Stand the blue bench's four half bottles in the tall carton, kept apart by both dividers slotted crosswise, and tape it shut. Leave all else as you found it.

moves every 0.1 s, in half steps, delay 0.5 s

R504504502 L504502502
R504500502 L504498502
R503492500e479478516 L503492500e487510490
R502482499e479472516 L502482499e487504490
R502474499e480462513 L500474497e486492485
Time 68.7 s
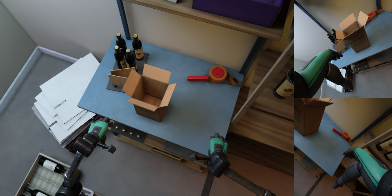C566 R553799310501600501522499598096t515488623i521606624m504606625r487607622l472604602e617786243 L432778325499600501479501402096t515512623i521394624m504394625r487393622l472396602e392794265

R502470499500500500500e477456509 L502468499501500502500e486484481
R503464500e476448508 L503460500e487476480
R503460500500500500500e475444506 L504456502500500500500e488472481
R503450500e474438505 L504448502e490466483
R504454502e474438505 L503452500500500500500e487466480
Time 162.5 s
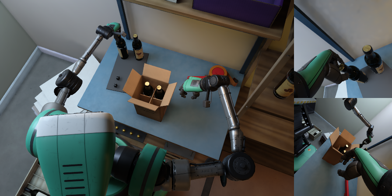C566 R529775368500600499408500539023t515528625i524566625m506565625r490540566l478539559e561731281 L434806486502600509479509403017t515476624i515432625m507457574r490460566l479461560e388754382

Lt504465485i506534484m500500497
Li506532485m500500497r500500497l501499497
Lt503467486i506533485m500500497r500500497
Lm500500497r500500497l500500498
Lm500500497r500500497l500500498
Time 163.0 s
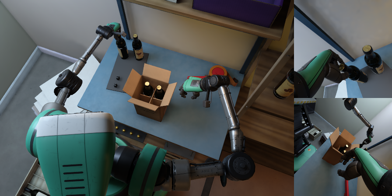C566 R529775368500600499408500539023t515528625i524566625m506565625r490540566l478539559e561731281 L434806486502600509479509403013t515473624i515434625m507457574r490460566l478461560e388754382

hold
Lm500500497r500499497l500499498
L499496498
L499478498t504467486m500500497l500499498
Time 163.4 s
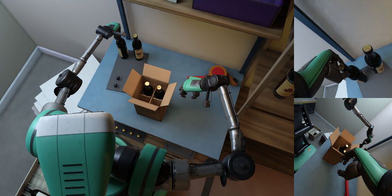C566 R529775368500600499408500539023t515528625i524566625m506565625r490540566l478539559e561731281 L434806486502600509479509403010t516471624i516435625m507456570r491460562l479460556e388754382

L496458495r499499499
L492438483e454494502
L487430465m500499498r499499499l500499499
L478424444
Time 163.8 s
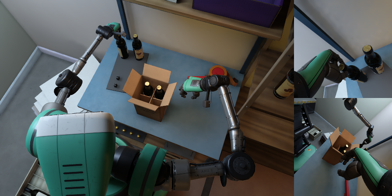C566 R529775368500600499408500539023t515528625i524566625m506565625r490540566l478539559e561731281 L434806486502600509479509403010t515471624i516435625m507456567r491460559l479460553e388754382

L471420427
L465420419m500499500r500499499
L466420418
L468418419
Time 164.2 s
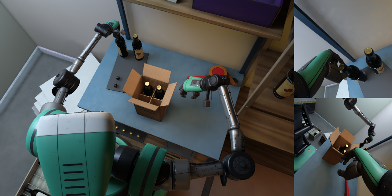C566 R529775369499600499408500539023t515528625i524566625m506565625r490540566l478539559e561731281 L433800484502600509479509403011t515471624i516435625m507456564r490459557l478459552e383754382

L468416419
L468416419498502501500e440472483
L468414424
L472406436497508500500
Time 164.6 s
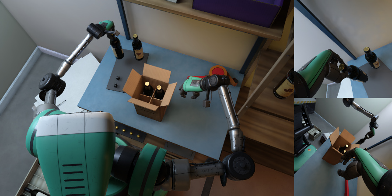C566 R529775368499600499408500539023t515528625i524566625m506565625r490540566l478539559e561731281 L428785471502599510479510403011t515471624i516435625m507455562r490458556l478458551e366755379

L479396448497514500500
L487386465498520501500
L492382479500524500500
L498378484499526498500
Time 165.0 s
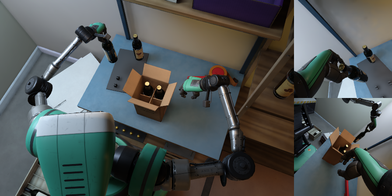C566 R529775368499600499408500539023t515528625i524566625m506565625r490540566l478539559e561731281 L421769454502599510479510403012t515471624i516435625m507455563r490457556l478458551e352752375

L506384478499528498500
L526400461498530501500
L545422444498532501500t505467486r500499500
L569452432500530500500e533482518
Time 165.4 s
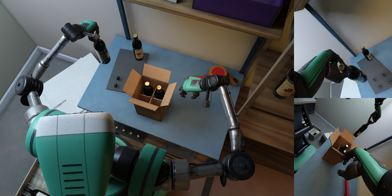C566 R529775368500600499408500539023t515528625i524566625m506565625r490540566l478539559e561731281 L416749443502600509471509405012t515471624i516435625m507455563r490457556l478458551e346745374

L581478425500528500500e534494515
L587494423500526500500e539498516
L586496424498524501500
L586496424498524501500
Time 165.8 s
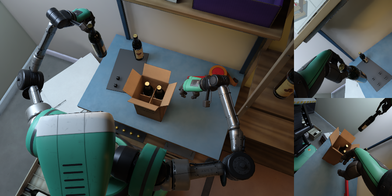C566 R529775369500600499408500539023t515528625i524566625m506565625r490540566l478539559e561731281 L418726438504600508453509412012t515471624i516435625m507455563r490457556l478458551e351737379

L586496424500524500500
L584498422499524498500
L584496422499524498500
L586496424500524500500
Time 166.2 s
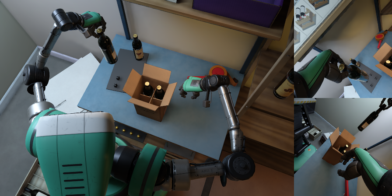C566 R529775368500600499408500539023t515528625i524566625m506565625r490540566l478539559e561731281 L434720423505600507435509424012t516472624i516435625m507455563r490457556l478458551e359735382

L586496424500524500500
L586498424499524498500
L586498424497524500500
L582500426500524500500
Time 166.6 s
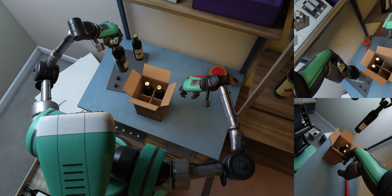C566 R529775368500600499408500539023t515528625i524566625m506565625r490540566l478539559e561731281 L452721408506600506423508436012t517472624i516435625m507455563r490457556l478458551e370734386

L578510430500522500500
L556532448499516498500
L533550468499510498500
L513554488
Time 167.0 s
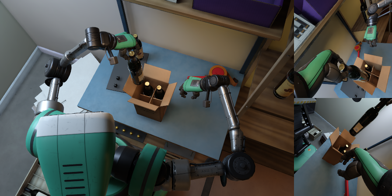C566 R529775368500600499408500539023t515528625i524566625m506565625r490540566l478539559e561731281 L470721392506600504413508451012t517472624i516435625m507455563r490457556l478458551e385733387

L500546497
L497526502500500500500
L497508500
hold
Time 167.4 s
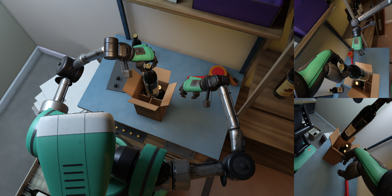C566 R529775368500600499408500539023t515528625i524566625m506565625r490540566l478539559e561731281 L486724378506600503407507464012t517472624i516435625m507455563r490457556l478458551e398732386

hold
hold
L498516501
L498538501
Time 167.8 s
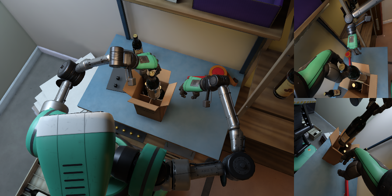C566 R529775369500600499408500539023t515528625i524566625m506565625r490540566l478539559e561731281 L487734376507600503406507466012t517472624i516436625m507455563r490457556l478458551e396739386

L499556498
L499560498
L500566497
L500568497e474534492
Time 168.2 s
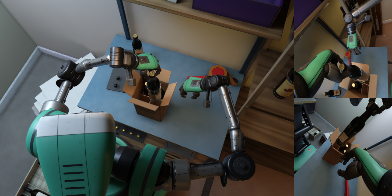C566 R529775368500600499408500539023t515528625i524566625m506565625r490540566l478539559e561731281 L488734376506600503406507466012t517472624i516436625m507455563r490457556l478458551e396739386

L500570497e474532492
L502566499
R500500500 L500556500
L499540498
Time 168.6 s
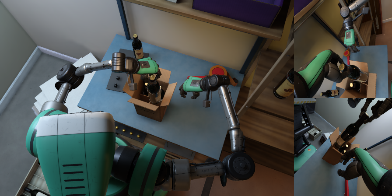C566 R529775368500600499408500539023t515528625i524566625m506565625r490540566l478539559e561731281 L488744376506600503406507466012t517472624i516436625m507455563r490457556l478458551e393745385

L499520498
hold
hold
hold
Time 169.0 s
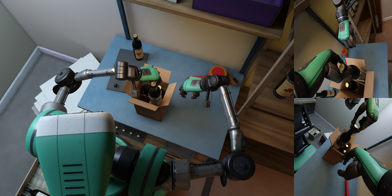C566 R529775368500600499408500539023t515528625i524566625m506565625r490540566l478539559e561731281 L488759376506600503406507466012t517472624i516436625m507455563r490457556l478458551e388752383

hold
L500508500
L501520502t502466485i505532485
L501530502
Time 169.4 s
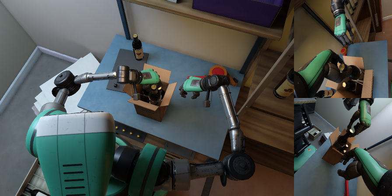C566 R529775368500600499408500539023t515528625i524566625m506565625r490540566l478539559e561731281 L488765376507600503406507466012t517472624i516436625m507455563r490457556l478458551e386755382

L500534500
L497546500
L496558501
L496570501
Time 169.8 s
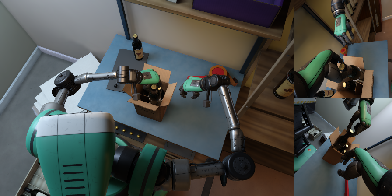C566 R529775368500600499408500539023t515528625i524566625m506565625r490540566l478539559e561731281 L488766376507600503406507466012t517472624i516436625m507455563r490457556l478458551e386756382

L496578501
L497580502
L497578502
L496562501
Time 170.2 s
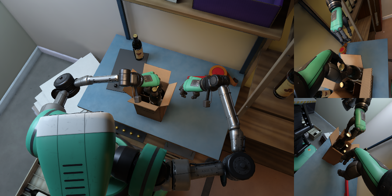C566 R529775368500600499408500539023t515528625i524566625m506565625r490540566l478539559e561731281 L488774376507600503406507466012t516472624i516435625m507455563r490457556l478458551e384759380

L496546501
L497532500
L498526501e495504496
L500524500e496502498
